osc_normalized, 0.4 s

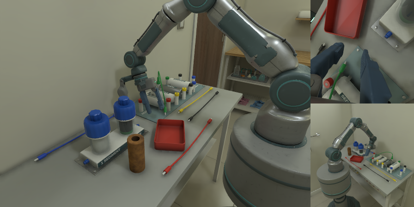R 474 258 59, -38 -8 -92, 62 71 -32, 48. Base. Camera -206 664 508, 75 -48 -46, -54 -84 0

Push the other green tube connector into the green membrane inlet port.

[-0.010, -0.015, -0.018, -0.021, 0.062, -0.066, -0.08, 0.000, 0.000, 0.000]
